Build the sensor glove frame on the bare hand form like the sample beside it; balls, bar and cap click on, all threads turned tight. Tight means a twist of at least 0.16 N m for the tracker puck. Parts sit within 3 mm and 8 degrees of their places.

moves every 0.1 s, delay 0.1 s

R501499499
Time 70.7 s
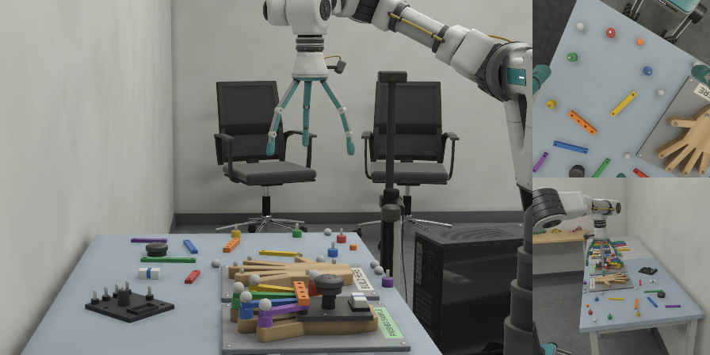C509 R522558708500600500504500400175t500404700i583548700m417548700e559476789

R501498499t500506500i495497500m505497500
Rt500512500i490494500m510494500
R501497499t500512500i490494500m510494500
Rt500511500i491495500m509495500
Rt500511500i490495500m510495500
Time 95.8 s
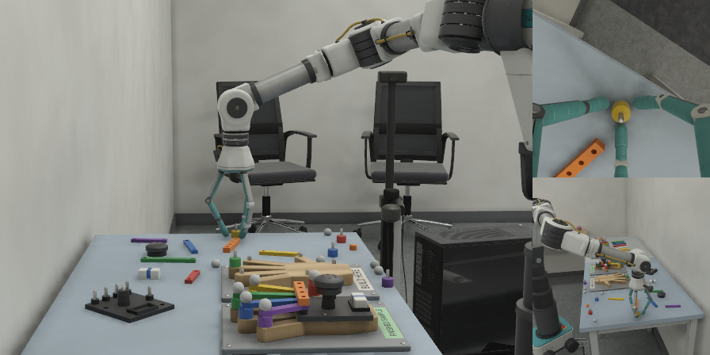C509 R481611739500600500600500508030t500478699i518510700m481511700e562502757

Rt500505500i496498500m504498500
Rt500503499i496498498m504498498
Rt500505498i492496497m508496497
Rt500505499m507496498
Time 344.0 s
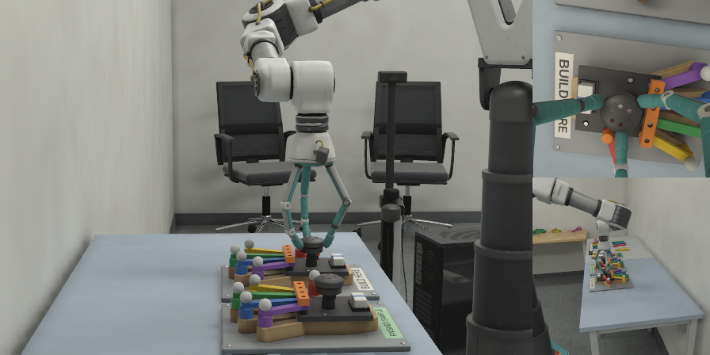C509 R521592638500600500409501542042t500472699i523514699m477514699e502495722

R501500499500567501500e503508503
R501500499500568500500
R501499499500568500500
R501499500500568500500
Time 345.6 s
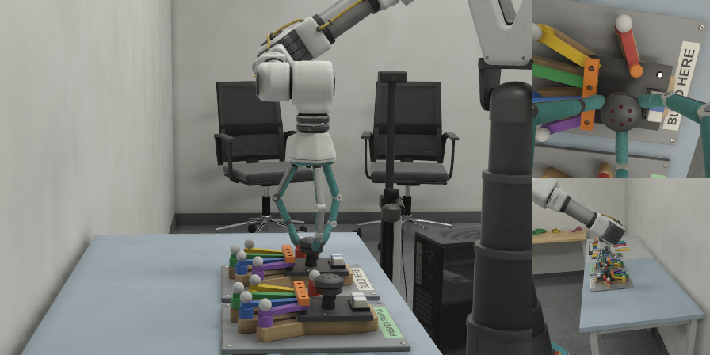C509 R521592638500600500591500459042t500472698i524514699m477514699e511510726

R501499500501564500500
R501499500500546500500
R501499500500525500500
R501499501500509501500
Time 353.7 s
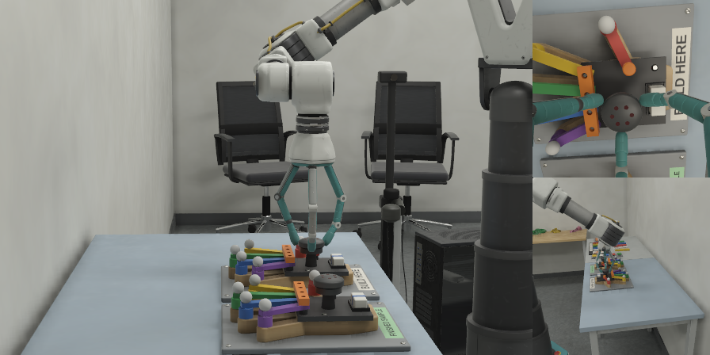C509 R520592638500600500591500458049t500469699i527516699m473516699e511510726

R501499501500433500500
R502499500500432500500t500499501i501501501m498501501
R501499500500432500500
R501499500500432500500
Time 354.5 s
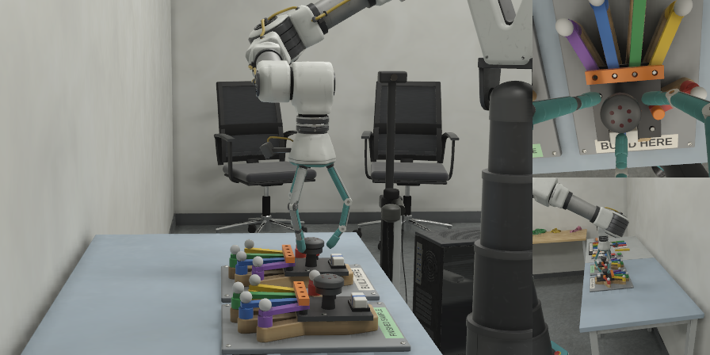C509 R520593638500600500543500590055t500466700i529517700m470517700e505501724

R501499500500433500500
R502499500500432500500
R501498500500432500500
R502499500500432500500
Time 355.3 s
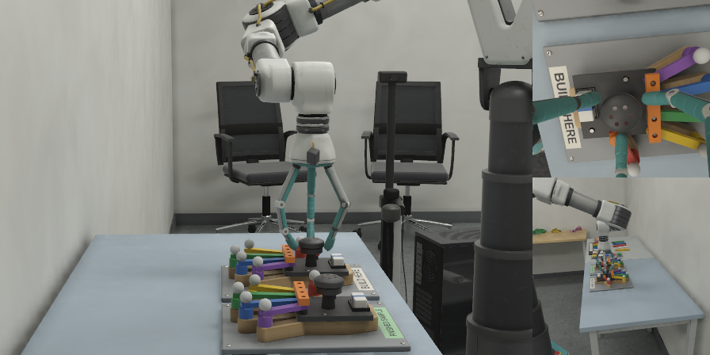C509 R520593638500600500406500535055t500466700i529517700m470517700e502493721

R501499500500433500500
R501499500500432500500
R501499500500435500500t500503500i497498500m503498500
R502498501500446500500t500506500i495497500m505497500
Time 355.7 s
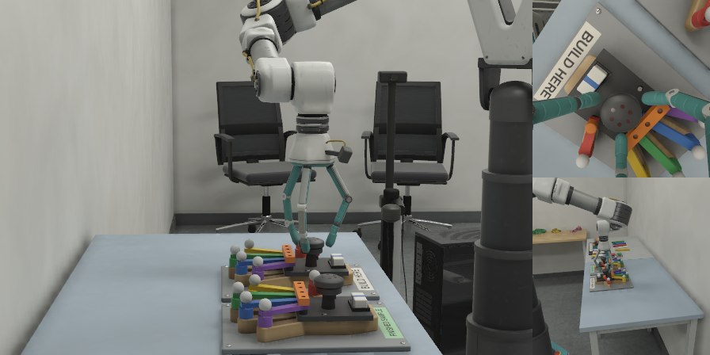C509 R520593638500600500405500468055t500466700i529517700m470517700e501491720

R502499500500461500500t500506500
R502499500500478500500t500505500i495497500m505497500
R501499500500491500500t500504499i496497499m504498499
R501500500500505500500t500509497i490493497m510494497
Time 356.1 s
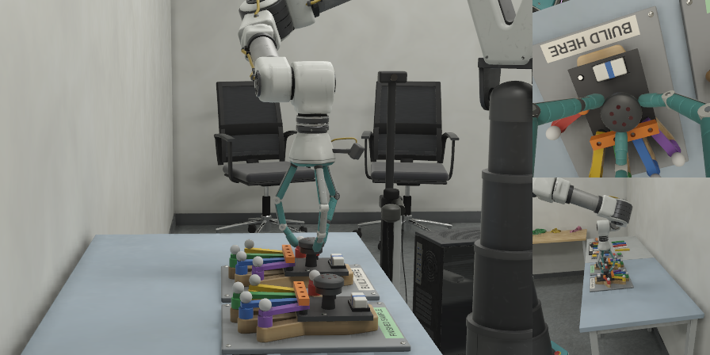C509 R521592638500600499434500425045t500471700i525515700m475514700e500489719

R501500500500517500500t500514495i484490494m517491494
R501500500501535500500t500514496i483490495m517491495
R501500500501551500500i483491495
R501500500500562500500m515490495
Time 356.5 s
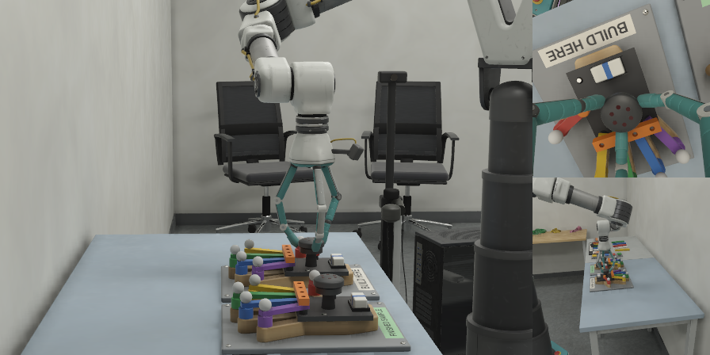C509 R521593638501600500419500442041t500473699i524513699m477514699e501491720

R501500500500566501500e502506504
R501499500500567501500
R501499500500567500500
R501499500500568500500
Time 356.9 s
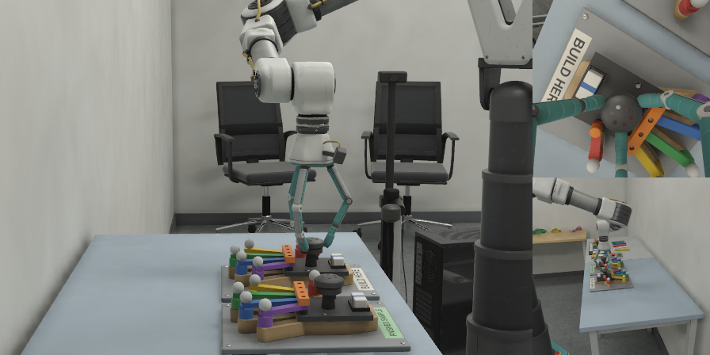C509 R521593638500600500400500503041t500473699i524514699m477514699e501492720

R501500501500568500500
R501499500500568500500
R501499500500568500500
R501499500500567500500
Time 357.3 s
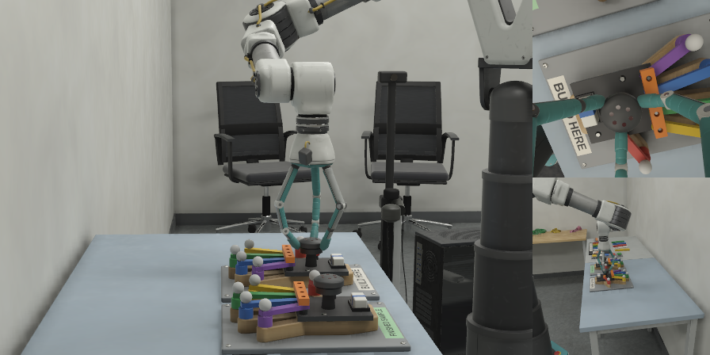C509 R521593638500600500439500579041t500473699i523514699m477514699e503496722

R501499501500567500500
R501499500500567500500
R501499500500568501500
R501499500501568500500
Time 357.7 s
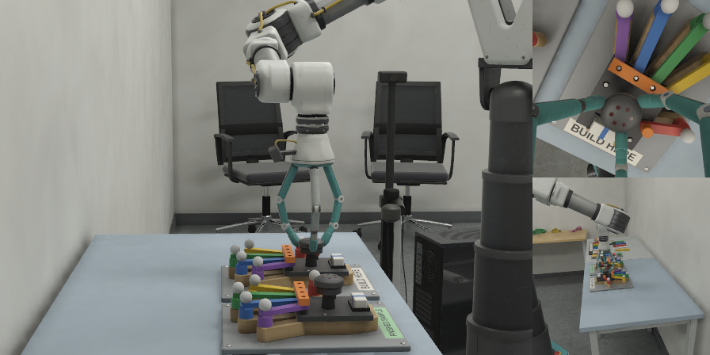C509 R521593638500600500512500599041t500473699i523514699m476514699e505500724

R501499500500568500500
R501499500500568500500
R501499501500568501500
R501499500500568500500
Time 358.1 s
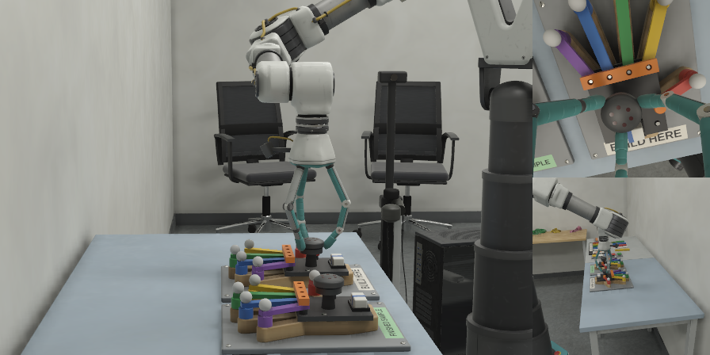C509 R520593638500600500579500562041t500473699i523514699m476514699e507504725

R501499500500568500500
R501499500500567500500
R501499500500567500500
R502499500500567500500
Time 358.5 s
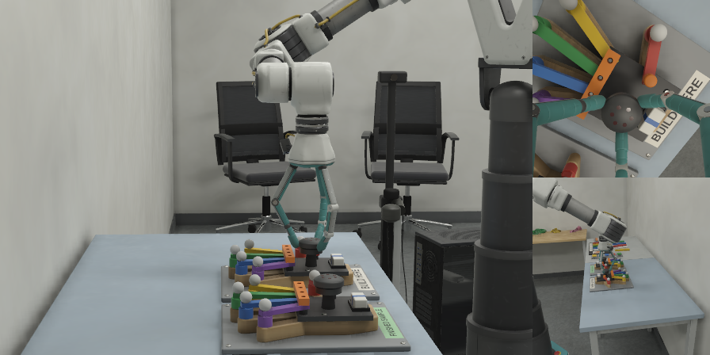C509 R520593638501600500599499489041t500473699i523514699m477514699e510509726

R502499500500568501500
R501499500500568501500t500512497i481493494m514487495
R501499500500565500500i479495494m512485495
R501499500500547500500i478498494m510482495
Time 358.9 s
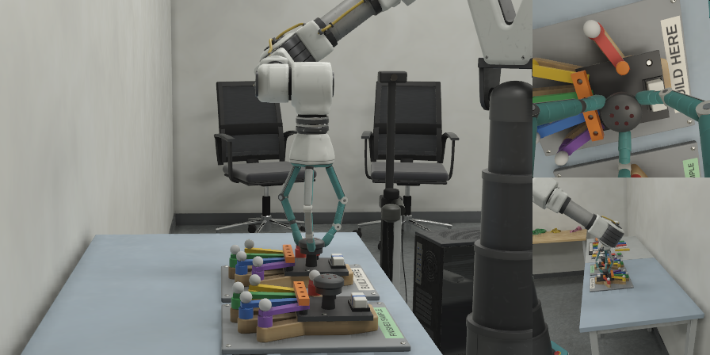C509 R520593638500600500570500429041t500473699i526510699m480518699e512512727

Ri476502494m508480495
Rt500513497i477505495m506476495
Rt500512497i478506496
hold
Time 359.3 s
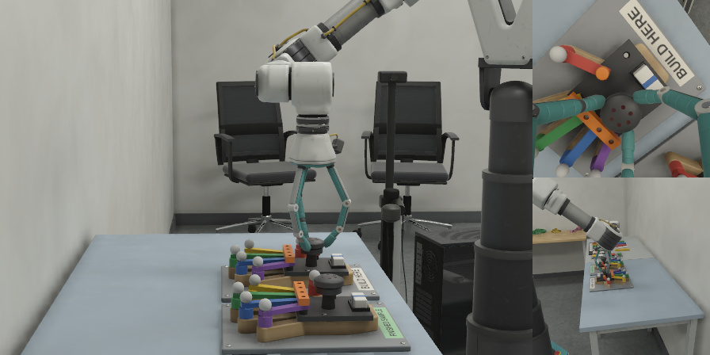C509 R521593638500600500537500407041t500473699i525507698m482520698e514515727

hold
Rt500506499i490500498m505491498
R501499500t500501500i500499500m500501500
Rt500499500i501500500m499501500
R501498500i499501500
R501493500t500499500i499501500
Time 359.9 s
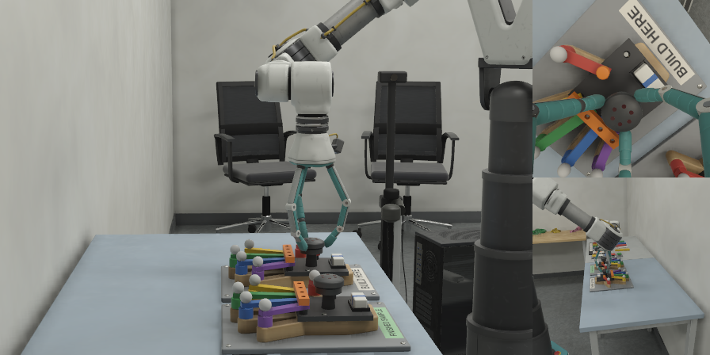C509 R520593638500600500536500407044t500472699i528508699m478518699e514515727

R501486500t500499500i500502500m499500500
R501474500t500492500i506507500m493502500
R502464500t500486500i510511500m487504500
R502454500t500483501i513512501m483506501
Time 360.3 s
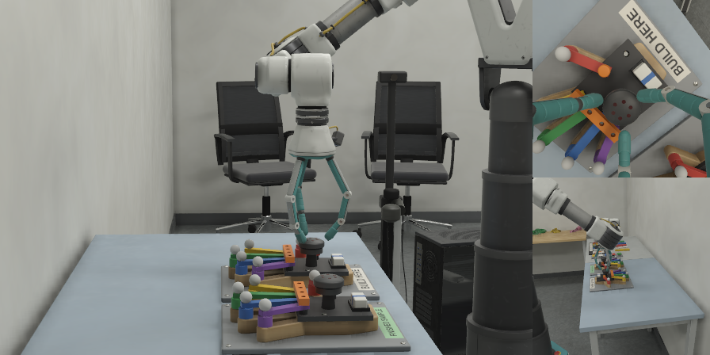C509 R520588638500600500536500407054t500466699i531513699m474519699e514514727

R502448499t500483501i514511501m483507501
R502449500t500483500i514510500m484508500
R501453500t500487500i511508500m487506500
R501463501
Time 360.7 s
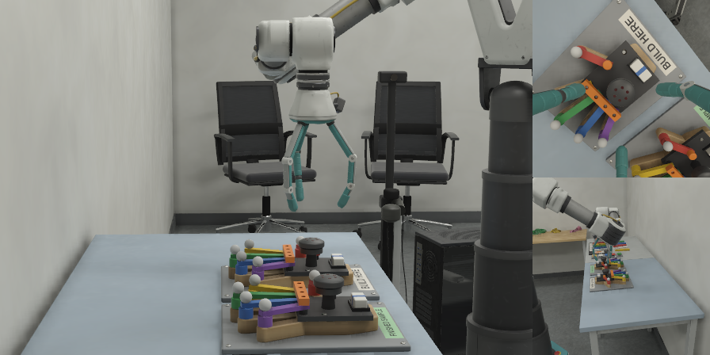C509 R521571638500600499536499407099t500443700i549527700m452528700e510509726

R501472500
R502484500
hold
R502497500
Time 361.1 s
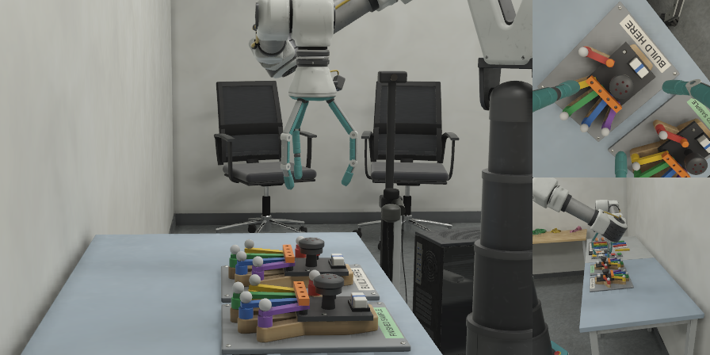C509 R520563638500600500536500407109t500439700i553530700m447530700e508506725

hold
hold
hold
hold
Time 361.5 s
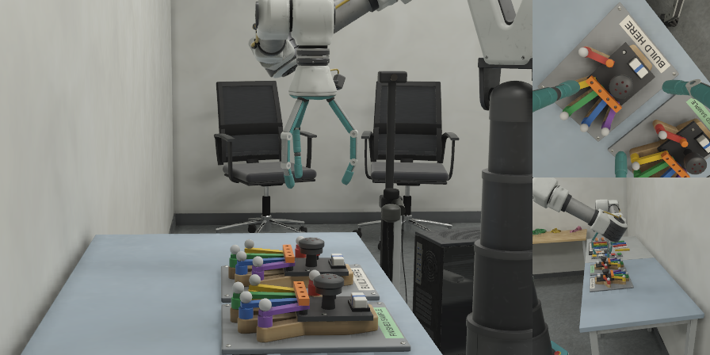C509 R520563638500600500536500407109t500439700i553530700m447530700e508506725

hold
hold
hold
hold
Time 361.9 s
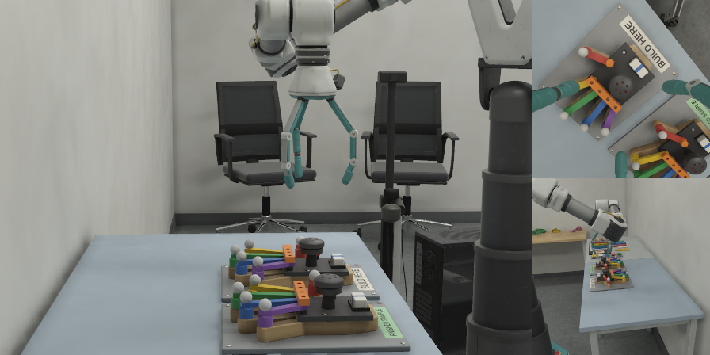C509 R520563638500600500536500407109t500439700i553530700m447530700e508506725

done
